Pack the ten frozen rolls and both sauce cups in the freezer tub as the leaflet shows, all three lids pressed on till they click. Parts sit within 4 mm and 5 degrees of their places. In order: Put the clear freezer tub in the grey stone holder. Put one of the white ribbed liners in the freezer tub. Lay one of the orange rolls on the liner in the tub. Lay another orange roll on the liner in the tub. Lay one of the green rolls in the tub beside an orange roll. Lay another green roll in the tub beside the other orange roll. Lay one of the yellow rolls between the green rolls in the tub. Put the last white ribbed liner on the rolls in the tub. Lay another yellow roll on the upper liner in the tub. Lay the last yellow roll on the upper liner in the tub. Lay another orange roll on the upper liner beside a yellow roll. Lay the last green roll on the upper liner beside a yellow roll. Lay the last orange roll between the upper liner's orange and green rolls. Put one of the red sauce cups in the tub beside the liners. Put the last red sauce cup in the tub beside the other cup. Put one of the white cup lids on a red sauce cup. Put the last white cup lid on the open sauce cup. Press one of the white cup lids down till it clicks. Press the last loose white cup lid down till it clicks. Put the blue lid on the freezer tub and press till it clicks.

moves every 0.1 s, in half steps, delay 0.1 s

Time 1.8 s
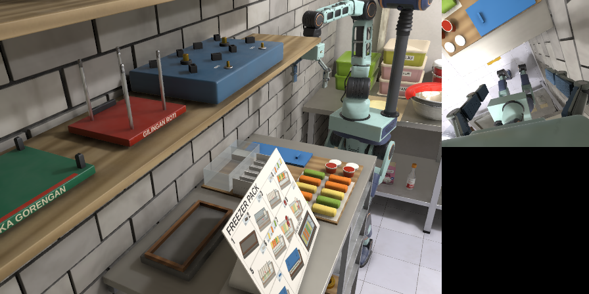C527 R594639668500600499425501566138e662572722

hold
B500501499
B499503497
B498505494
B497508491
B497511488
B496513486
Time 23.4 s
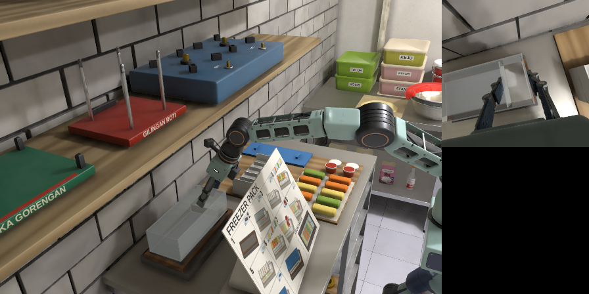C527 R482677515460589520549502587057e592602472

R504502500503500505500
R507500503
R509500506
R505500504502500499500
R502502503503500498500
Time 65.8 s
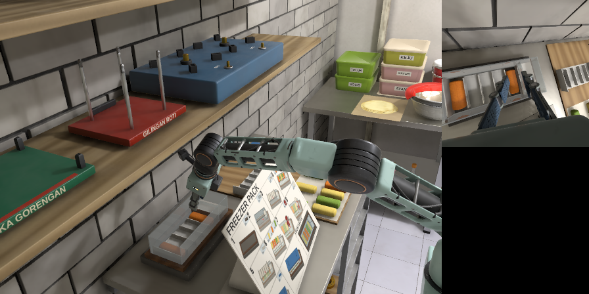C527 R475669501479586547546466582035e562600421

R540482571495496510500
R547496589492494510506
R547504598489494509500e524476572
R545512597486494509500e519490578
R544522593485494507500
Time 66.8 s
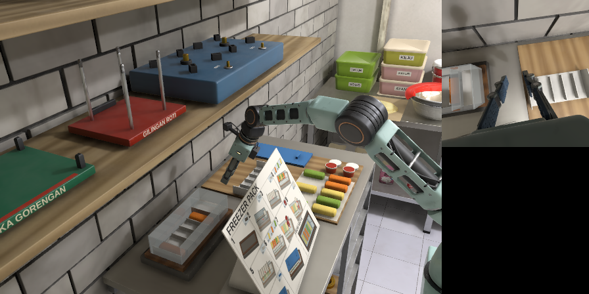C527 R501676544463589527541490590041e576591456

R601520507492500505500
R605512490493502504500
R605506476496504505500e563448484
R602504466498506504500
R600506456497506502500
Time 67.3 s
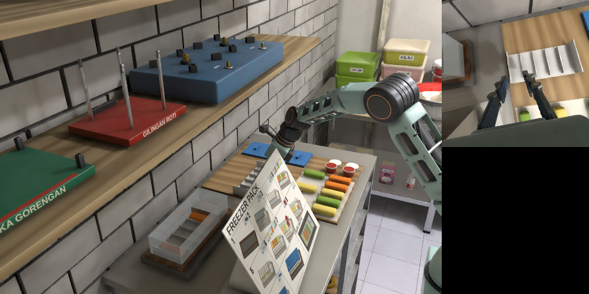C527 R529680543458588523543497590041e593579459

R598506453497508502500
R591504452499508503500
R579504457499506503500
R559508465498504501500
R537510479497504499500
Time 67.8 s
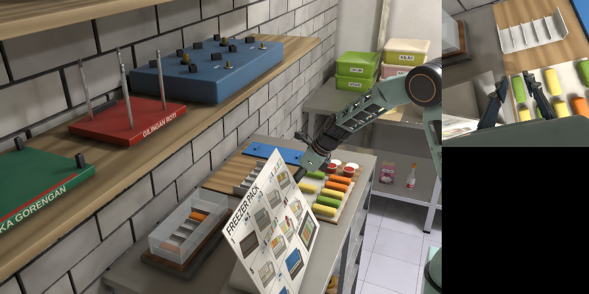C527 R553681531456586525549499587041e611568451

R518508491
R506504498
R502502499
hold
hold
hold
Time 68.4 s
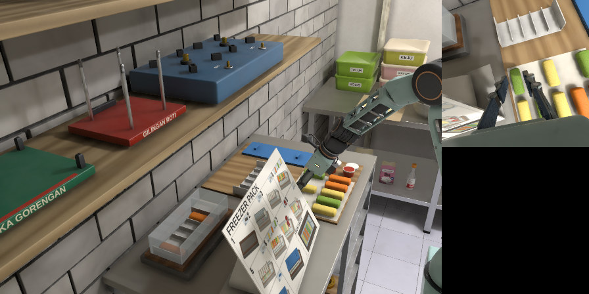C527 R557683529457587525550500587041e614566450

hold
R500512500
R499524498
R499532498500498500500
R499534498
R500526500
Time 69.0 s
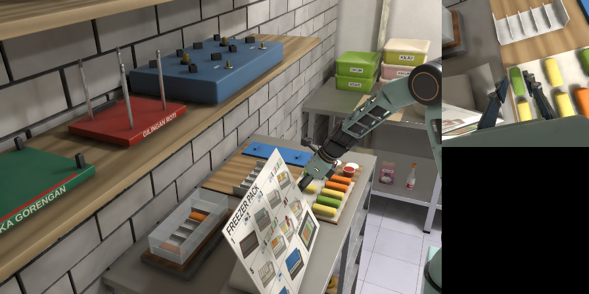C527 R556687528457587525549500587041e613567452

R501518502
R500510500
hold
hold
hold
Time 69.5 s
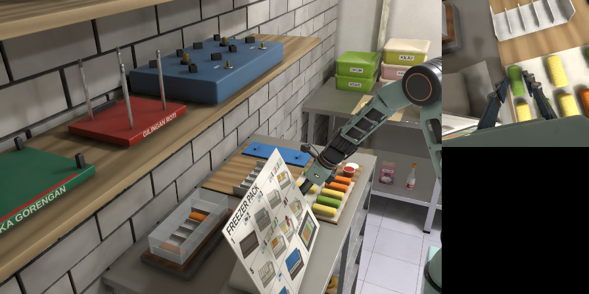C527 R556691529457587525549500587041e612569455

R500500500500500500460
hold
hold
hold
hold
hold
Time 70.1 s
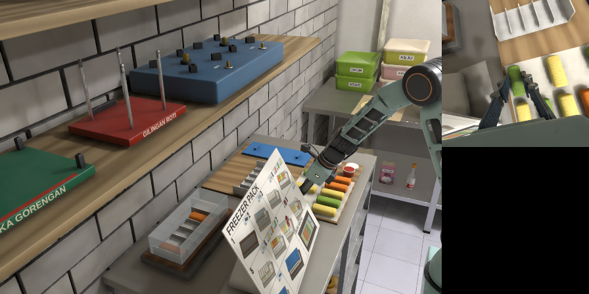C527 R556691529456587525549500587031e612569455

hold
hold
R500480500
R498458501
R485440507
R466436514498496501500
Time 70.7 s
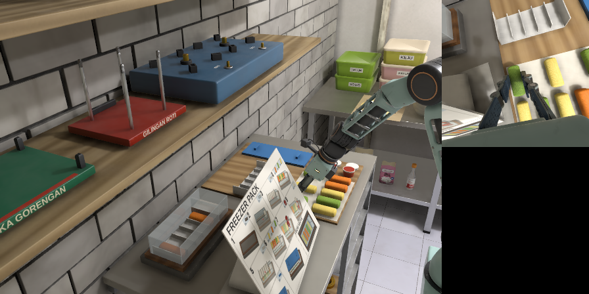C527 R556685529456587525549500587030e613567452

R438448525495492503500
R415468534492490505500e451526527
R400482537492490505500
R394486534494490506500
R395486528495490508500
